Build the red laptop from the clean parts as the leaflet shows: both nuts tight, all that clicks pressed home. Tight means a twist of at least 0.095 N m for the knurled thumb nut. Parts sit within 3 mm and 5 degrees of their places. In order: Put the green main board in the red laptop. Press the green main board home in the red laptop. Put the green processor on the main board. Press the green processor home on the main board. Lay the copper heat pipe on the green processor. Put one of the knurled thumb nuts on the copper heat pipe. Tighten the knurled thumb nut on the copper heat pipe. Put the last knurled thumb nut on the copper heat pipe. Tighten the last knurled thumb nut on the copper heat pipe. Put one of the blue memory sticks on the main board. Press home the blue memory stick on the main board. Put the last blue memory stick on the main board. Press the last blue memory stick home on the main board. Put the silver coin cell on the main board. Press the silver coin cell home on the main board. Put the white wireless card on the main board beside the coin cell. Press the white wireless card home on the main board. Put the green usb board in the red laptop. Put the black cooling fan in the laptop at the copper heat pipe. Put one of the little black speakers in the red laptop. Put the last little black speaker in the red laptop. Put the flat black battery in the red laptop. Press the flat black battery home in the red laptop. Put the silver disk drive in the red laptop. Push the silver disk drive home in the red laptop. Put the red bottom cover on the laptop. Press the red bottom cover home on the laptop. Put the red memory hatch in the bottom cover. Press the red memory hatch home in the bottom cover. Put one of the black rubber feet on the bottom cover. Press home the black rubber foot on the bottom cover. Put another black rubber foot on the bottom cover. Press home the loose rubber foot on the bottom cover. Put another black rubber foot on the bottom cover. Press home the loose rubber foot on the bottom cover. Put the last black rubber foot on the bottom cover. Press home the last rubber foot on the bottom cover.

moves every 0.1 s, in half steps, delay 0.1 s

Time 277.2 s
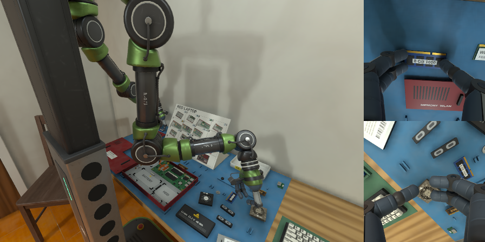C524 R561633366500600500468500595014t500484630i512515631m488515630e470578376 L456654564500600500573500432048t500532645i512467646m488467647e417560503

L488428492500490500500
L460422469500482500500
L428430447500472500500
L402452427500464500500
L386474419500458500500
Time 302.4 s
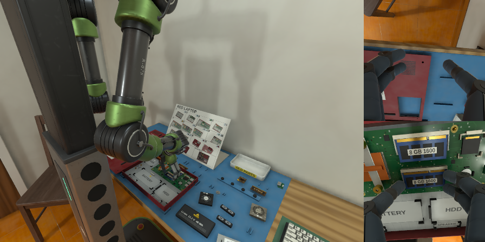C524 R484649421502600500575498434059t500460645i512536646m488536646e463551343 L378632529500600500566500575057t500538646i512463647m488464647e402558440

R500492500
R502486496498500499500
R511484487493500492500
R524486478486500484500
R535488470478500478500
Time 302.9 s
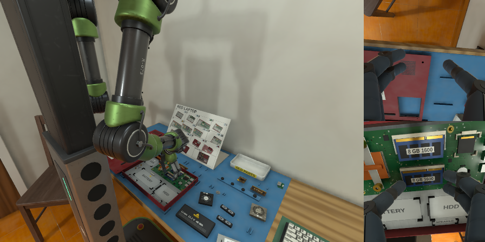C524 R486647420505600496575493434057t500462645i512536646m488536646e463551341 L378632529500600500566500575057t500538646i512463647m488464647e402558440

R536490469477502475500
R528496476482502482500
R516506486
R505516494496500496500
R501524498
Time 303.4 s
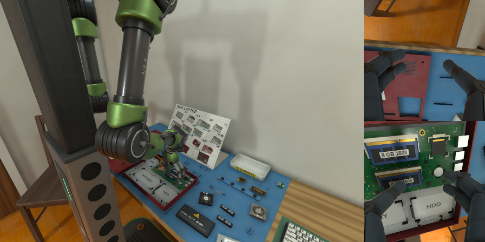C524 R491647416516598485573478435057t500463645i512536646m488536646e465551341 L378632529500600500566500575057t500538646i512463647m488464647e402558440

R501528498
R502532496
R504532496
R505532494t500494502
Rt500492503
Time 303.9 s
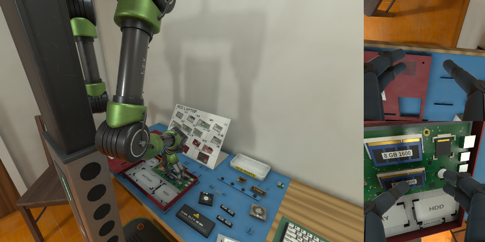C524 R490648417515598487574481435051t500469643i512536646m488536646e465551342 L377632529500600500566499575057t500538646i512463647m488464647e402558440

R509526491t500490504
R509510491t500488504
R509494491t500487505
R506478492t500486504
R503468495t500488503
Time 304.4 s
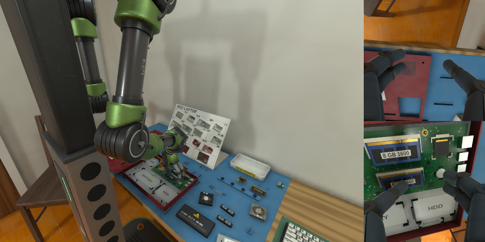C524 R491647416515598486573480435057t500462647i512536646m488536646e464551341 L378632529500600500566500575057t500538646i512463647m488464647e402558440

R501470498t500491501
Rt500503499
Rt500507498
Rt500507498
hold
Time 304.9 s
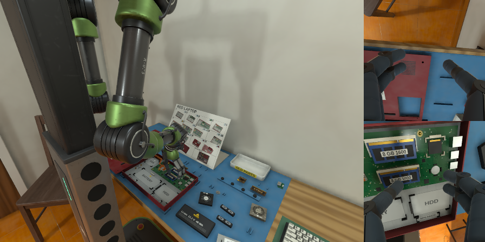C524 R491643416517597485573478435059t500460646i512536646m488536646e465550340 L377632529500600500566500575057t500538646i512463647m488464647e402558440

hold
Rt500501500
hold
Rt500495502i500506502m500506502
Rt500482503i500518503m500518503
Rt500474502i500525502m500529502
Rt500470498i500530498m500529499
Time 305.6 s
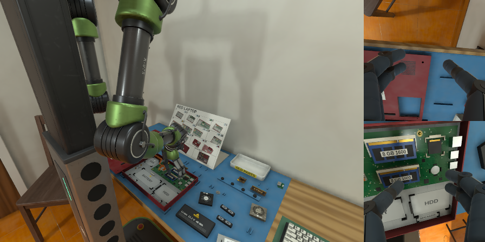C524 R491643416517597485573477435080t500451648i512548649m488548649e465550340 L378632529500600500566500575057t500538646i512463647m488464647e402558440

Rt500479497i500522497m500521497
hold
hold
hold
R519500494502498501500t500504500i500496500m500496500
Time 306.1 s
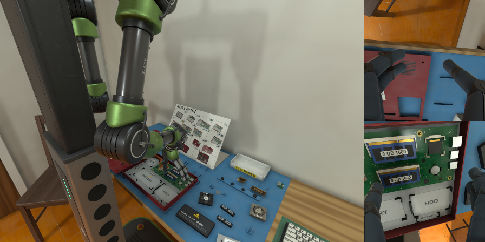C524 R491643416517597485573477435126t500425646i512574647m488574647e465550340 L378632529500600500566500575057t500538646i512463647m488464647e402558440

R538500485502490501500t500512500i500488500m500488500
R559502480501470503500
R567502477502448505500t500510499i500490499m500490499
R571502477501430507500t500510499i500490499m500490499
R571502477501420507500t500511500i500489500m500489500
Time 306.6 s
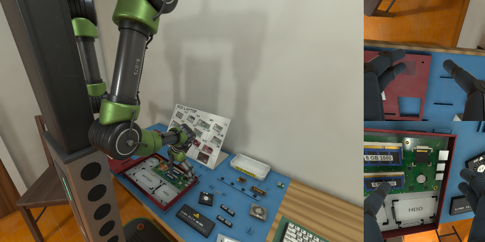C524 R502644412517598490587480454100t500441646i512558647m488558647e456552349 L377632529500600500566500575057t500538646i512463647m488464647e402558440

R569504478500416509500t500512500i500488500m500488500
R566502479500414509500t500512498i500488498m500488498
R566502479500414509500t500512494i500488494m500488494
R564502478500416509500t500513488i500487488m500487488
R562502477498416508500t500513486i500488486m500488486
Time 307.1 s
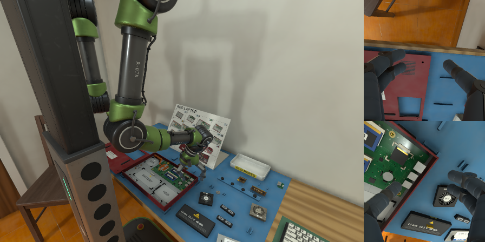C524 R517644408513599502598486517056t500462637i512536638m488536638e460556362 L378632529500600500566500575057t500538646i512463647m488464647e402558440

R561504476498416508500t500511490i500489490m500489490
R562502477496414507500t500510495i500490495m500490495
R563502476495414506500t500509498i500491498m500491498
R565502476495414506500t500509500i500492500m500492500
R565504476492416507500t500506497i500496498m500496498
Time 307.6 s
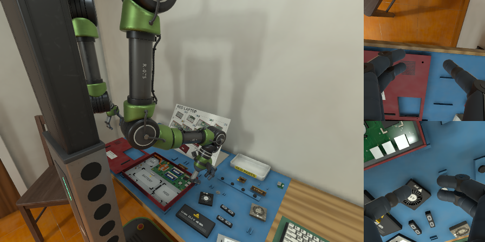C524 R528645404507600506575491565029t500476630i512523630m488523631e469558370 L378632529500600500566500575057t500538646i512463647m488464647e402558440

R567506477490416506500t500503500i500497500m500497500
R567512477488418505500t500504498i500497499m500497499
R559526480490424506500t500510495i500492497m500492497
R548540484491436505500t500501500i500499500m500499500
R529544490495456502500t500506498i500495499m500495499
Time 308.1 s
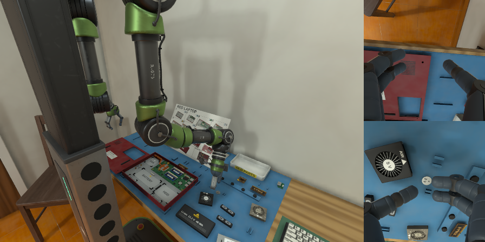C524 R541649399500600501530499596014t500485626i512516628m488516628e478559376 L378632529500600500566500575057t500538646i512463647m488464647e402558440

R513540495t500497503i500501502m500501502
R504526497t500503500i500497500m500497500
Rt500496503i500502502m500502502
Ri500501501
Rm500502501
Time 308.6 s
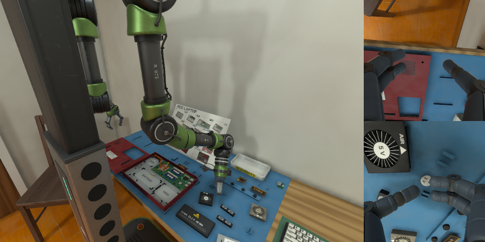C524 R543654399500600500520500598016t500483629i512516630m488516630e481559377 L378632529500600500566500575057t500538646i512463647m488464647e402558440

hold
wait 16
R500506500
R501514503
R501522503
R501522503
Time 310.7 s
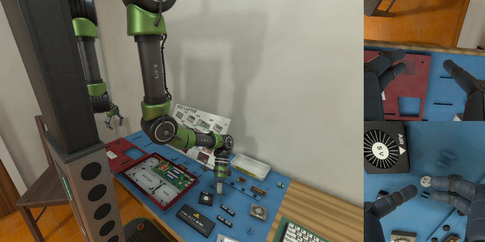C524 R543656399500600500520500598018t500482630i512516630m488517631e482559378 L378632529500600500566500575057t500538646i512463647m488464647e402558440

R500520500498502499500
R500514500
hold
R499504497500500500500
hold
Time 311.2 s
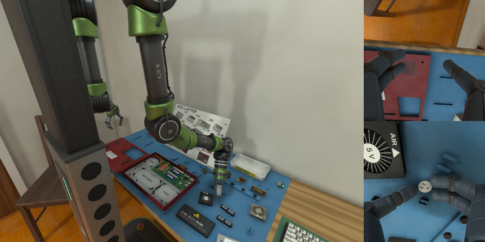C524 R543659399500600499520501598018t500482629i512516630m488517631e484559379 L378632529500600500566500575057t500538646i512463647m488464647e402558440

Rt500504500i500496500m500496500
Rt500505500i500495500m500495500
R500500500m500495500
Rt500505500i500495500m500495500
Rt500502500i500495500m500495500
Rt500501499i500499499m500499499
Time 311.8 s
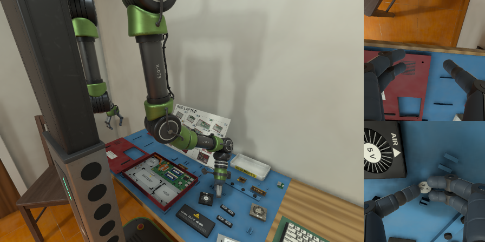C524 R543659399500600499520501598008t500486630i512512631m488512631e484559379 L378632529500600500566500575057t500538646i512463647m488464647e402558440

Rt500503498i500498498m500498498
hold
Rt500503499i500498499m500497499
hold
hold
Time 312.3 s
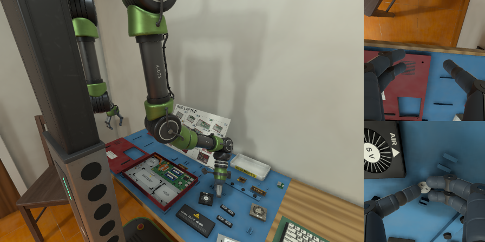C524 R543659400500600499520501598007t500487629i512511630m488512631e484559379 L378632529500600500566500575057t500538646i512463647m488464647e402558440

R498492499
R498484499
R499476497
R498468499500496500500
R492454498500486500500
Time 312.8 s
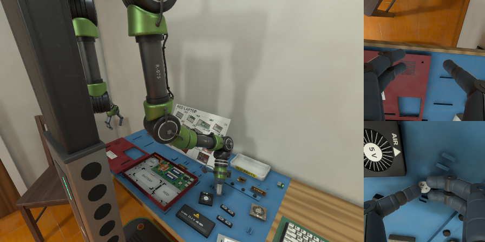C524 R543656400500600499520501598007t500487629i512511630m488511631e482559378 L378632529500600500566500575057t500538646i512463647m488464647e402558440

R483444503500476500500
R465444507500464500500
R445452511500456500500
R430468515500452500500
R425480516502450501500
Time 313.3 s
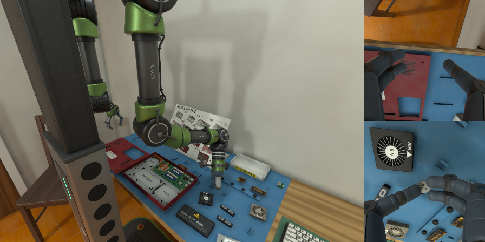C524 R537647401500600499499501600007t500487629i512511630m488511631e472558370 L378632529500600500566500575057t500538646i512463647m488464647e402558440

R423492516502450501500
R423496516502450501500
R425500516500450500500
R425500516500450500500
R423500516502450501500
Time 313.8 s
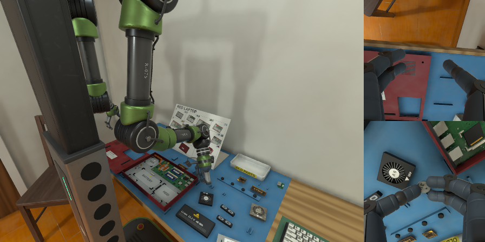C524 R522645405500600499464501593007t500487629i512511630m488511631e466556358 L378632529500600500566500575057t500538646i512463647m488464647e402558440

R423500516502450501500
R420502518502450501500
R418506517502452501500
R420516517501458503500
R430526515501466503500
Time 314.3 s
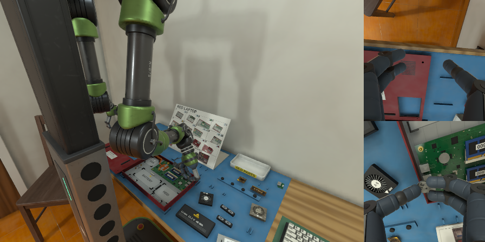C524 R504646409501600500432501574007t500487629i512511630m488511631e472554347 L378632529500600500566500575057t500538646i512463647m488464647e402558440

R453532510499478502500
R475530505
R490522502
hold
hold
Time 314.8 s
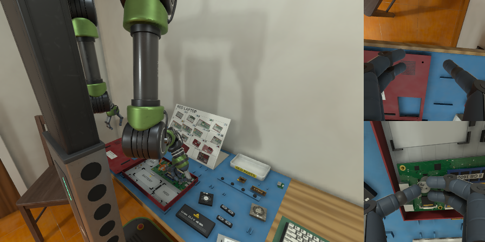C524 R498651410500600499426501567007t500487629i512511630m488511631e477554347 L378632529500600500566500575057t500538646i512463647m488464647e402558440

hold
hold
R497502501
R496504503
R496508503t500504498
R499508502
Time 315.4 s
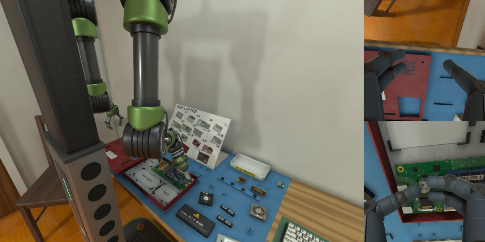C524 R498652411500600499426500567007t500487629i512511630m488511631e477554348 L378632529500600500566500575057t500538646i512463647m488464647e402558440

R500510500
R501510498
R499508497
hold
hold
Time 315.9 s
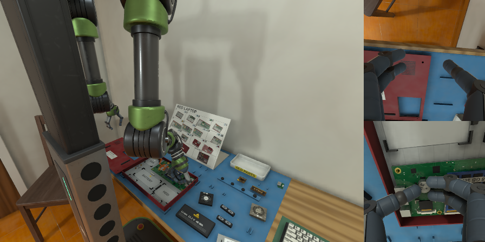C524 R498654411500600499426500567007t500487629i512511630m488511631e477555349 L378632529500600500566500575057t500538646i512463647m488464647e402558440

R500502500
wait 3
Rt500502499i500499500m500499499
Rt500501500i500499500m500499500
Rt500498500i500502500m500502500
Rt500497500i500503500m500503500
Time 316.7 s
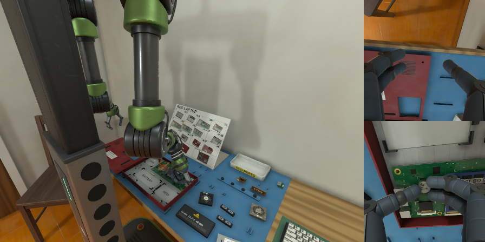C524 R498654411500600499426500567008t500487629i512511631m488512631e477555349 L378632529500600500566500575057t500538646i512463647m488464647e402558440

Rt500495500i500505500m500505500
Rt500495500i500505500m500505500
Rt500495501i500503500m500503500
Ri500502500m500502500
R501496498t500499501
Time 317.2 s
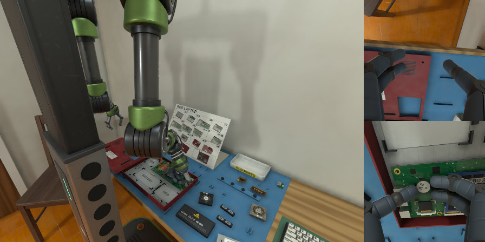C524 R498654411500600499426500567019t500481629i512517631m488517631e477555349 L378632529500600500566500575057t500538646i512463647m488464647e402558440

R501488498
R497486501506500505500t500501500
R491486505513500513500
R488490507522500522500
R487492509527500527500
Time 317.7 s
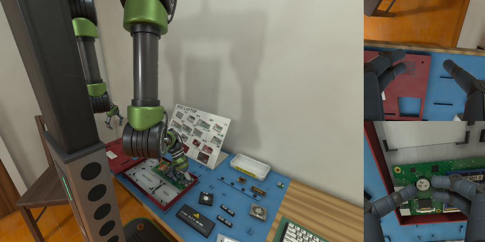C524 R497652412494600505426492566019t500481630i512517631m488518631e475554346 L378632529500600500566500575057t500538646i512463647m488464647e402558440

R488496510524500523500m500500499
R492502507
R496512503
R500520500
R500524500
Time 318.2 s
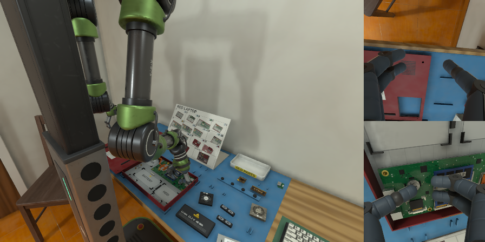C524 R495652413484597515427478565019t500482629i512517631m488517630e470553344 L378632529500600500566500575057t500538646i512463647m488464647e402558440

R500524500
R497524501t500498502
R496524503t500497504
R496522503501500503500t500495506
Rt500493508
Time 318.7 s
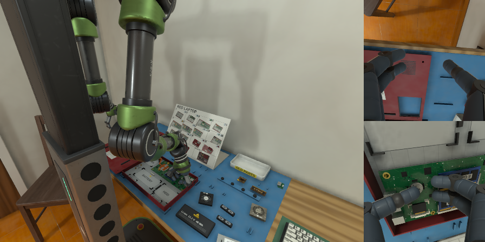C524 R496654413485598515427478565014t500486624i512517631m488517630e470553345 L378632529500600500566500575057t500538646i512463647m488464647e402558440

R494510504t500492509
R493496505t500490510
R493480505t500489510
R496468504t500490509
R499466502t500491506
